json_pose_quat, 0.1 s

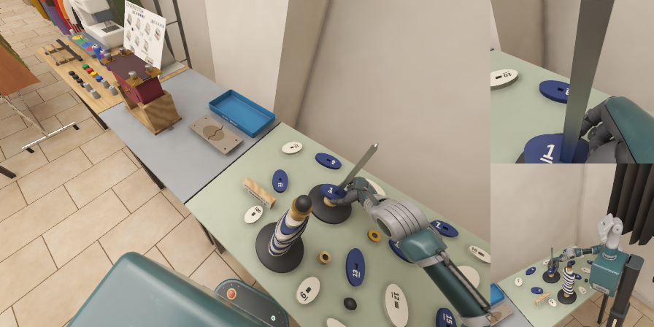R 513 -117 81, 8 48 -87, 99 -15 1, 35, tips 15 11 124, 15 75 125, 7 45 63, -10 43 56, -22 41 51. Base. Head 25 55. Camera 117 27 665, 52 25 -82, 43 -90 0
{"arm": {"position": [0.513, -0.117, 0.081], "rotation": [0.161, -0.732, -0.633, -0.191], "gripper": 0.035, "thumb": [0.015, 0.011, 0.124], "index": [0.015, 0.075, 0.125], "middle": [0.007, 0.045, 0.063], "ring": [-0.010, 0.043, 0.056], "little": [-0.022, 0.041, 0.051]}, "base": [0.000, 0.000, 0.000], "head": [0.445, 0.955]}

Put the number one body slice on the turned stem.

{"arm": {"position": [0.513, -0.117, 0.078], "rotation": [0.162, -0.733, -0.633, -0.190], "gripper": 0.036, "thumb": [0.015, 0.010, 0.124], "index": [0.015, 0.076, 0.125], "middle": [0.007, 0.045, 0.062], "ring": [-0.010, 0.044, 0.055], "little": [-0.021, 0.041, 0.051]}}
